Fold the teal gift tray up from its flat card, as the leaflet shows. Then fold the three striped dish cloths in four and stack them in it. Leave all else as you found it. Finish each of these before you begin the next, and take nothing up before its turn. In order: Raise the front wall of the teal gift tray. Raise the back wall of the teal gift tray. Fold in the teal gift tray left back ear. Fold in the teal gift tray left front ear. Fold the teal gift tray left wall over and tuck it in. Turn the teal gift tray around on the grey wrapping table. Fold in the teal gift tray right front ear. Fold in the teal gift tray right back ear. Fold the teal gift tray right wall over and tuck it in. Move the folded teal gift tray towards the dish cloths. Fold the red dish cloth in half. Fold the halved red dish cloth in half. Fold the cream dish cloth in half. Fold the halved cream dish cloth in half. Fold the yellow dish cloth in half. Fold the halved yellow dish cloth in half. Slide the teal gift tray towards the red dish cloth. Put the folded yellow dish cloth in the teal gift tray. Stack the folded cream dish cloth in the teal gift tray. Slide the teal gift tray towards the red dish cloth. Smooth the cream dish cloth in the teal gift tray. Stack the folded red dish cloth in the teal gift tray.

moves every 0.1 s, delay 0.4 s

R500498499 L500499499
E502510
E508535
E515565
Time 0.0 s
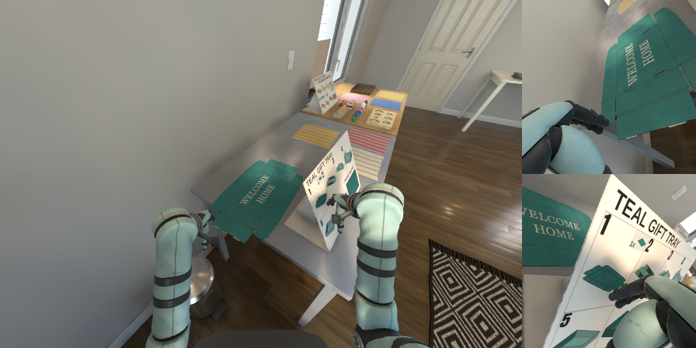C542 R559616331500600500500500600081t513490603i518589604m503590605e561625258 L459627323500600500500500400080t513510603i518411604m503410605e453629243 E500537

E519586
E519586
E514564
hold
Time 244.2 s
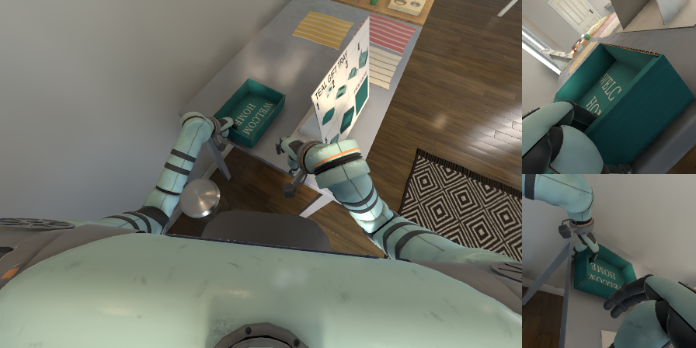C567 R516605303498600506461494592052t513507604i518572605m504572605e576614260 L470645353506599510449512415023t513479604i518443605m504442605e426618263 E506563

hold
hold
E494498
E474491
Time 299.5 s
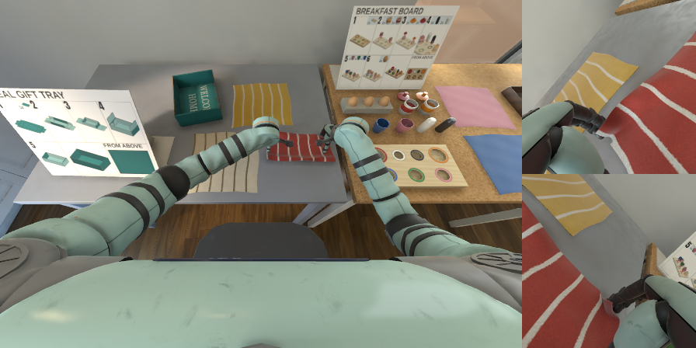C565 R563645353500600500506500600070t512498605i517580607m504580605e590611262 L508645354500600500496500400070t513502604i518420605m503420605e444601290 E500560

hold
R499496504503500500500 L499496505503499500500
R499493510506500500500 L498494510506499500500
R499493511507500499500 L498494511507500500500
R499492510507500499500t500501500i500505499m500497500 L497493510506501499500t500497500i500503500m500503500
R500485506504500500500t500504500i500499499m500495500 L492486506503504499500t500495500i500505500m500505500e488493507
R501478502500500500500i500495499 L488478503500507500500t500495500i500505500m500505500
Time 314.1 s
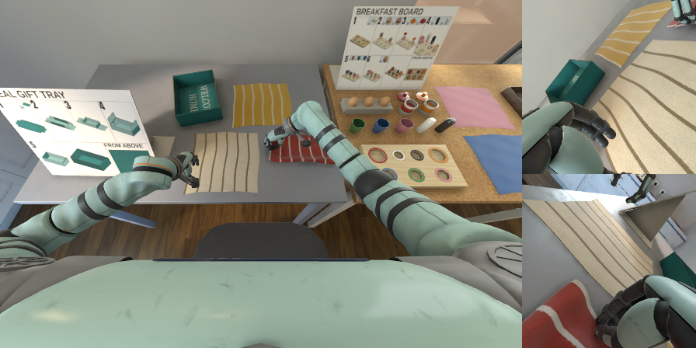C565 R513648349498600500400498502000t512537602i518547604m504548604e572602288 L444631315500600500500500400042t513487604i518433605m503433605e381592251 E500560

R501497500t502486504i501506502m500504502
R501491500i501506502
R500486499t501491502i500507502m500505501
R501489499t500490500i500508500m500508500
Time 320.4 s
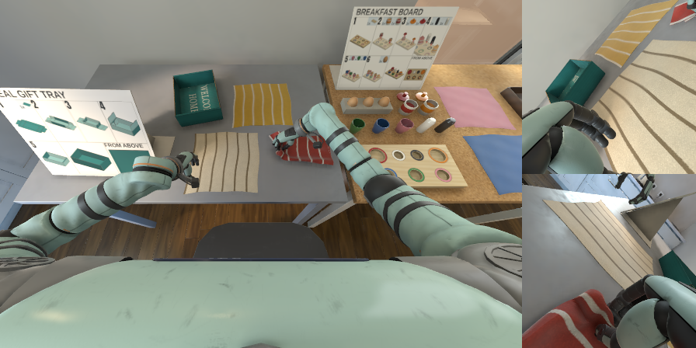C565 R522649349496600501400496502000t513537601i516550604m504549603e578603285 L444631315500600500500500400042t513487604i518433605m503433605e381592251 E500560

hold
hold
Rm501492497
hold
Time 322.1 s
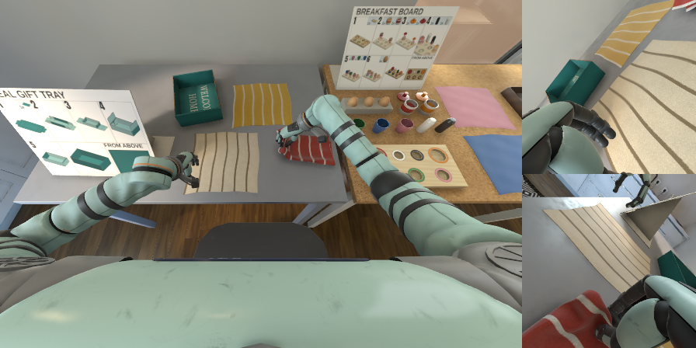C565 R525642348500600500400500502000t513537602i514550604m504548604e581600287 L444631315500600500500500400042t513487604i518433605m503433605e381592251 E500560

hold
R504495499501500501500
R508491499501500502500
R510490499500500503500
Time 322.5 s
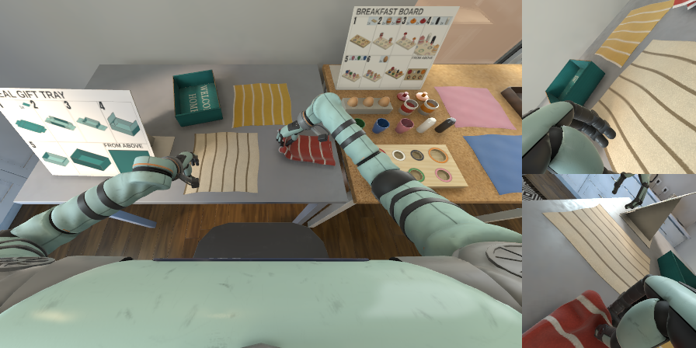C565 R525641348501600499400501502000t513537602i514550604m504548604e582600287 L444631315500600500500500400042t513487604i518433605m503433605e381592251 E500560

R510491499500500503500
R510491499500500503500
R510491499500500503500
R511492499501500503500
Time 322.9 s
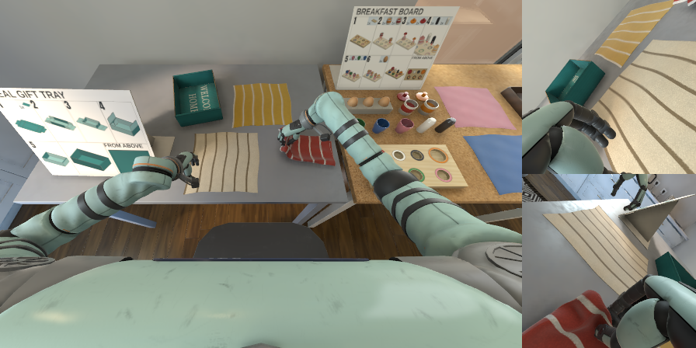C565 R527639348499600500400499502000t513537602i514550604m504548604e583600286 L444631315500600500500500400042t513487604i518433605m503433605e381592251 E500560

R513494498501500504500
R514496498500500504500
R514497499500500503500
R514496499500500504500
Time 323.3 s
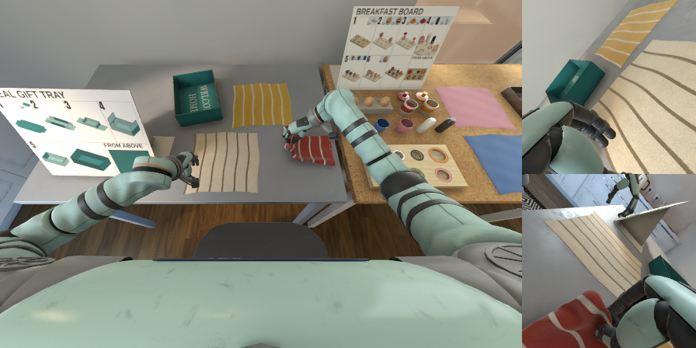C565 R531636348495600500400495502000t513537602i514550604m504548604e587599285 L444631315500600500500500400042t513487604i518433605m503433605e381592251 E500560

R514496499500500504500
R513498498500500503500
R513501498500500503500i502480491
R513502499500500503500
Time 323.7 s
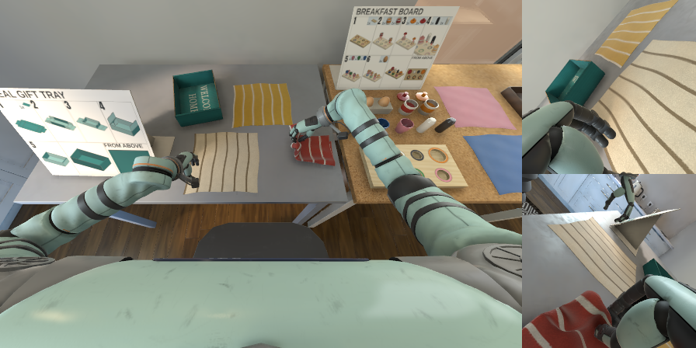C565 R536634348489599501401489502000t513537601i514550604m504548604e591599283 L444631315500600500500500400042t513487604i518433605m503433605e381592251 E500560

R513502499500500503500t503524487
R513502498500500503500t502524487
R513502498500500503500m500491496
R512505499500500503500
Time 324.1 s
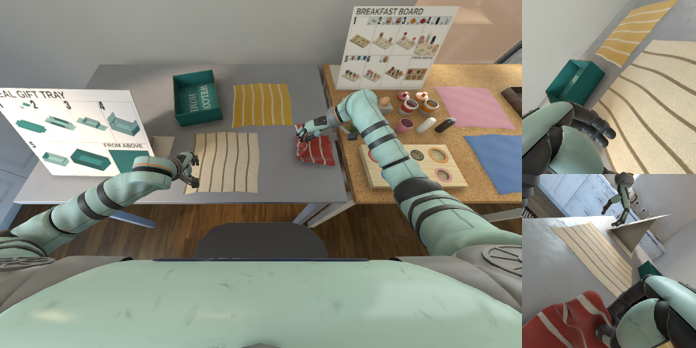C565 R543634348483599501401483502000t514537602i517550605m504548604e594599280 L444631315500600500500500400042t513487604i518433605m503433605e381592251 E500560

R512508499500500503500
R511509498500500503500t502524486
R511509498500500502500
R507505499
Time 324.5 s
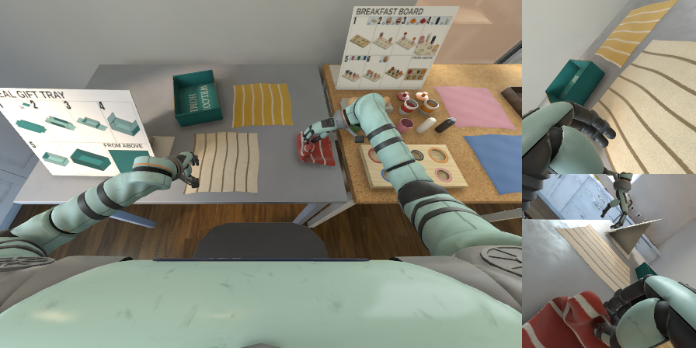C565 R547635347479598501402479502000t515537602i520549605m504548604e595599279 L444631315500600500500500400042t513487604i518433605m503433605e381592251 E500560

hold
R500498499501500500500
hold
hold
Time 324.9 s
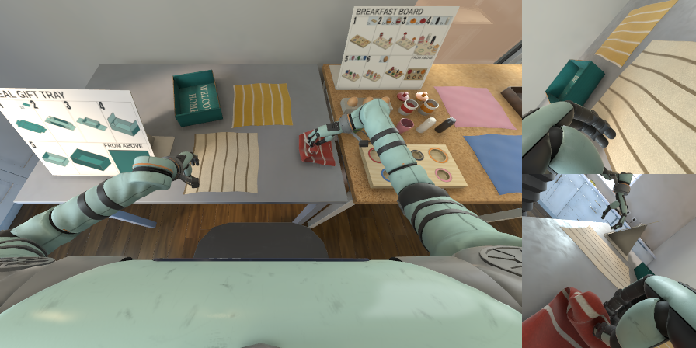C565 R553640347474597500403474502000t515537602i520549605m504548604e595600278 L444631315500600500500500400042t513487604i518433605m503433605e381592251 E500560

R500499499
hold
R501502498499500499500
R502504498499500498500
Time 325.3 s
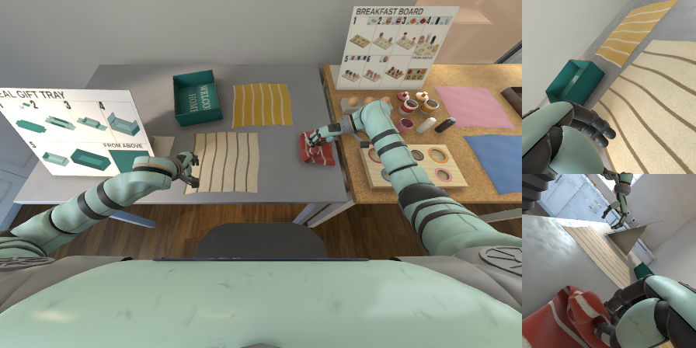C565 R553640347474597501403474502000t515537602i520549605m504548604e596600278 L444631315500600500500500400042t513487604i518433605m503433605e381592251 E500560

R503505498500500497500
R503505498500500497500
R502502498500500498500
hold
hold
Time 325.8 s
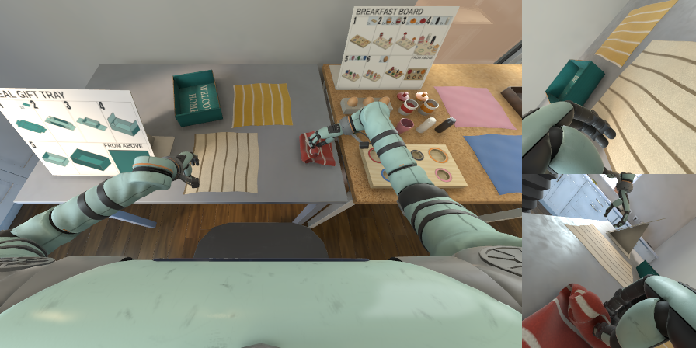C565 R554642347476597500403476502000t515537602i520549605m504548604e595600278 L444631315500600500500500400042t513487604i518433605m503433605e381592251 E500560

R500498499500500499500t502524487
R500498499500500498500t500511496i498492497m500501500
R501498499500500498500t498482504i499515502m500518502
R501498499500500498500t498462503i499531501m500529502
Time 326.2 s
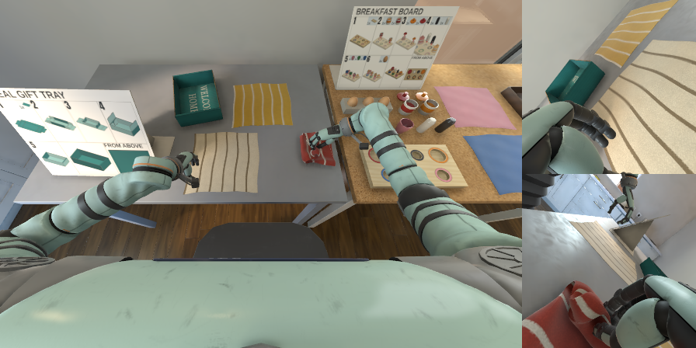C565 R554643347479598500402479502000t515537602i520549605m504548604e596600277 L444631315500600500500500400042t513487604i518433605m503433605e381592251 E500560

R501498499500500498500t498457501i499534500m500531500
R501498500500500498500t499472499i499521498m500520499
R500497500500500498500
R500497499500500498500i500501499
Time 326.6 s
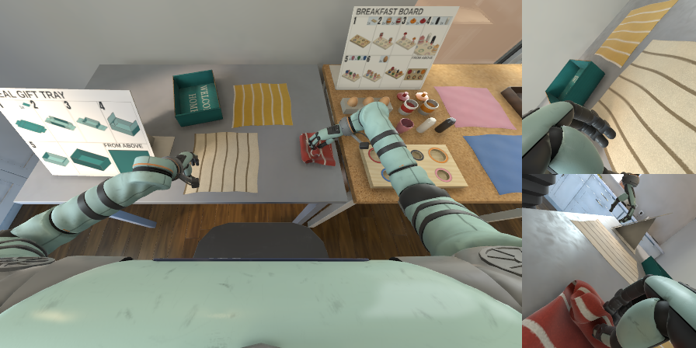C565 R555643347481598500402481502013t514531604i519555606m504557606e596600278 L444631315500600500500500400042t513487604i518433605m503433605e381592251 E500560

R501498499500500498500
R501498499500500498500
R501498499500500498500
R501498499501500498500
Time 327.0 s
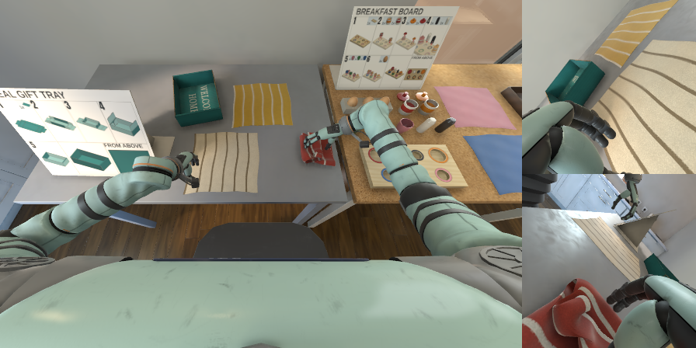C565 R555642347484599500401484502074t513496605i518583605m503582606e596599278 L444631315500600500500500400042t513487604i518433605m503433605e381592251 E500560

R501498499501500498500
R501498499500500498500
hold
hold
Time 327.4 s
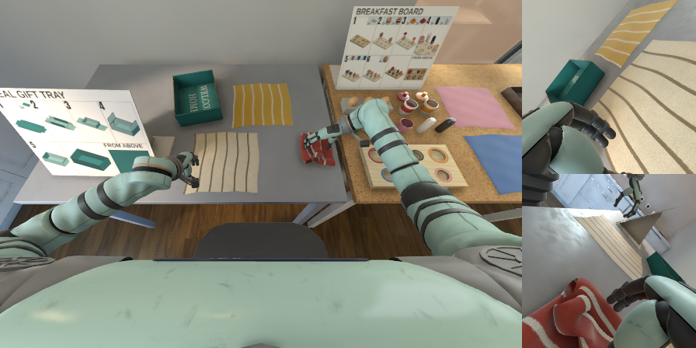C565 R555642347488599500401488502075t512495605i518583605m503583606e597599278 L444631315500600500500500400042t513487604i518433605m503433605e381592251 E500560

R502497497500500494500
R504495495500500489500
R505494494500500487500e504496501
R505495494499500487500
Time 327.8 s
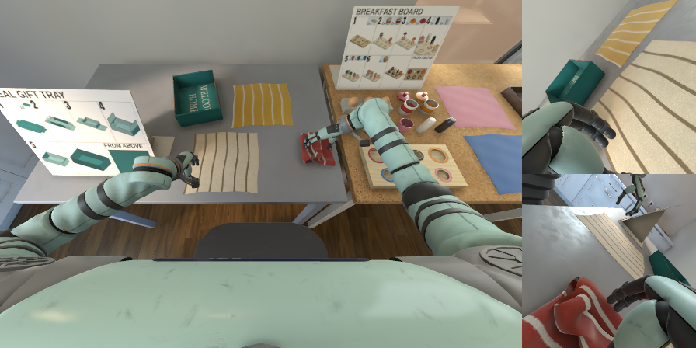C565 R556642347490599500401490502075t512495605i518583605m503583606e597599278 L444631315500600500500500400042t513487604i518433605m503433605e381592251 E500560

R506497496
R507499498500500498500
R508501499
R508501500
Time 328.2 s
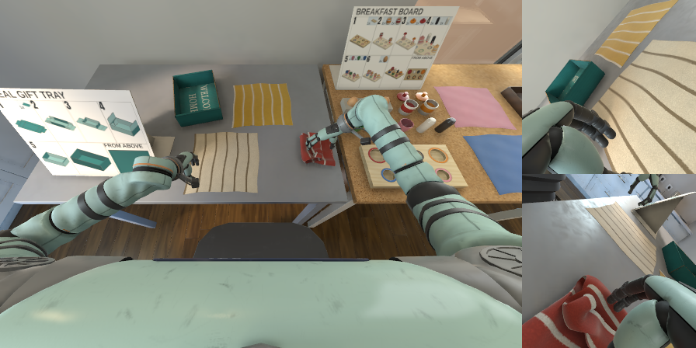C565 R558641345508600500400508502075t513495605i518583605m503583606e600597278 L444631315500600500500500400042t513487604i518433605m503433605e381592251 E500560

R508499499
R509496499
R509496499
R509496499
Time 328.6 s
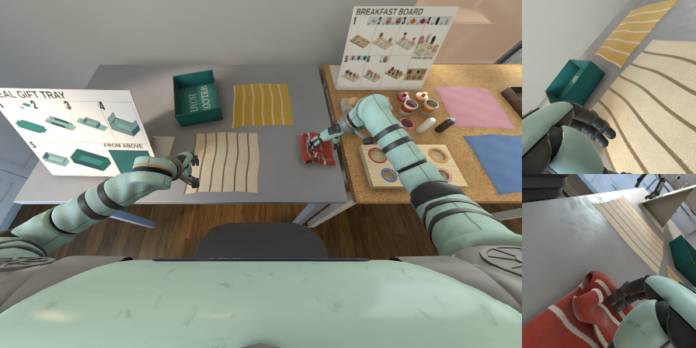C565 R562641345510599500401510503075t513495605i518583605m503583606e601596278 L444631315500600500500500400042t513487604i518433605m503433605e381592251 E500560

R509496499
R510495499
R510495499
R510495499
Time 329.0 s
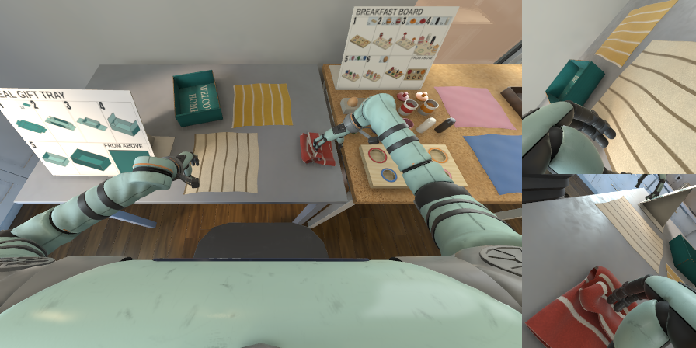C565 R566640345510599500401510503075t513495605i518583605m503583606e603595277 L444631315500600500500500400042t513487604i518433605m503433605e381592251 E500560

R509497499
R509499499
R508499499
R508499499
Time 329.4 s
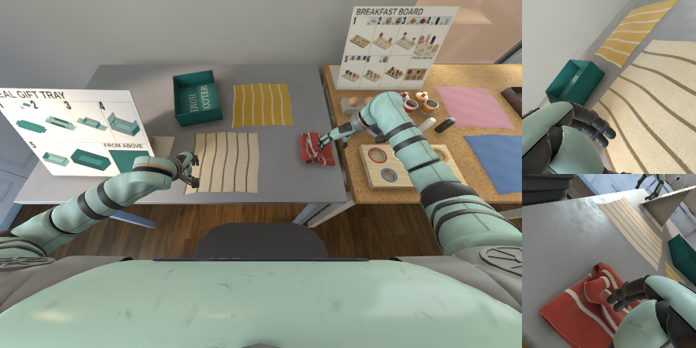C565 R570639345510599500401510502075t513495605i518583605m503583606e604594277 L444631315500600500500500400042t513487604i518433605m503433605e381592251 E500560

R508499499
R507499499
R505499499
hold
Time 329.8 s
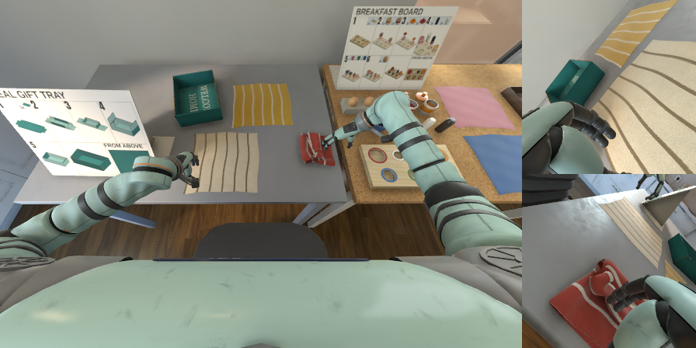C565 R574639344510599500401510502075t513495605i518583605m503583606e606593276 L444631315500600500500500400042t513487604i518433605m503433605e381592251 E500560

hold
hold
hold
R493494496
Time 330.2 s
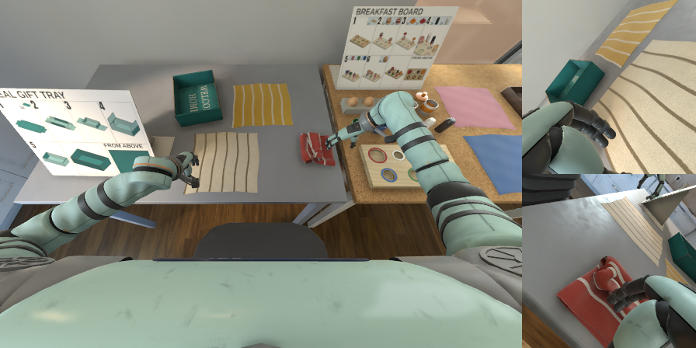C565 R576639345510599500401510502075t513495605i518583605m503583606e606593276 L444631315500600500500500400042t513487604i518433605m503433605e381592251 E500560

R487489492
R486488490
R485489491500499500500
R481494492
R477499494
R475502495
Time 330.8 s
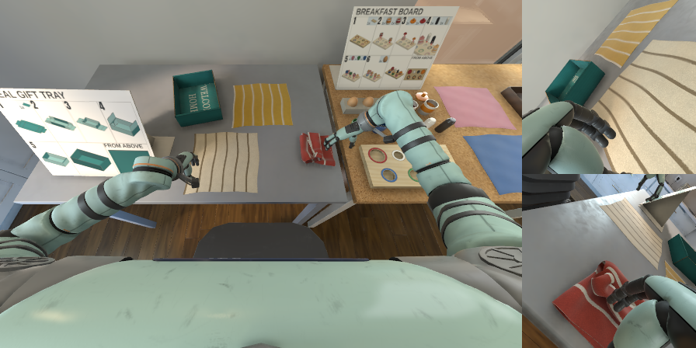C565 R573637343510599500401510502075t513495605i518583605m503583606e607592275 L444631315500600500500500400042t513487604i518433605m503433605e381592251 E500560

R477503495e489510501
R486509496
R497514497
R503511498
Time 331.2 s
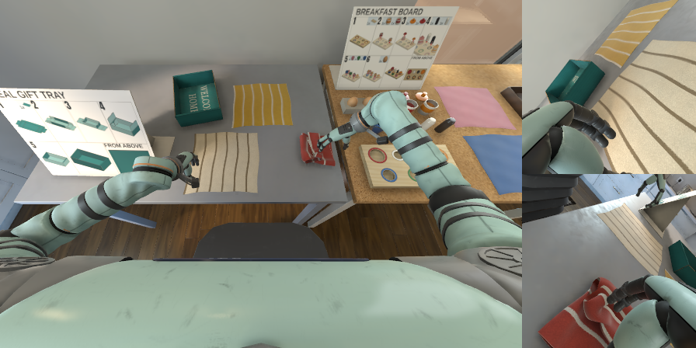C565 R565635340511599500401511502075t513495605i518583605m503583606e607593274 L444631315500600500500500400042t513487604i518433605m503433605e381592251 E500560

R505504499
R506502500
R506502499
R507500499
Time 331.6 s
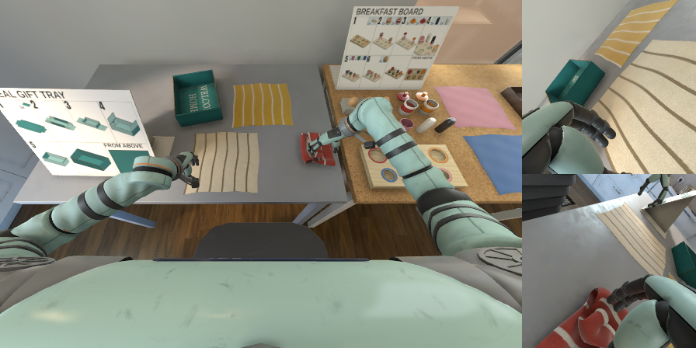C565 R559640338510599500401510502075t513495605i518583605m503583606e603598273 L444631315500600500500500400042t513487604i518433605m503433605e381592251 E500560

R509498499
R509497498
R509497498
R508497499
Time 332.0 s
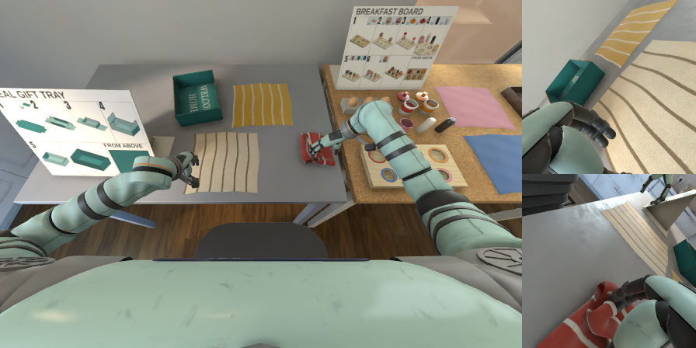C565 R562642338510599500401510502075t513495605i518583605m503583606e604597273 L444631315500600500500500400042t513487604i518433605m503433605e381592251 E500560

R507497499
R507497498
R507497498
R507497498
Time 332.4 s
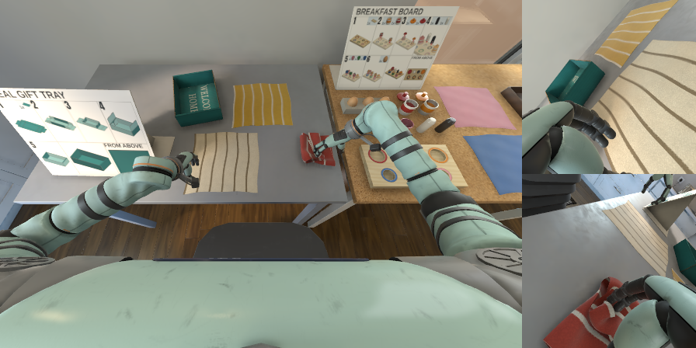C565 R565641338510599500401510502075t513495605i518583605m503583606e606596272 L444631315500600500500500400042t513487604i518433605m503433605e381592251 E500560

R507498498
R508499499
R509499499
R509500498
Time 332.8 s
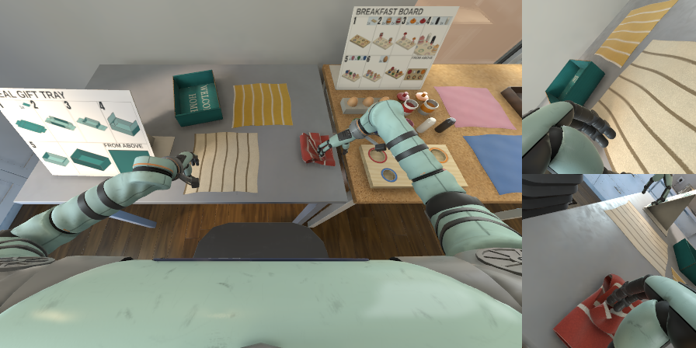C565 R568640338510599500401510502075t513495605i518583605m503583606e607596271 L444631315500600500500500400042t513487604i518433605m503433605e381592251 E500560

R508500497
R508500497
R508500498
R508500498
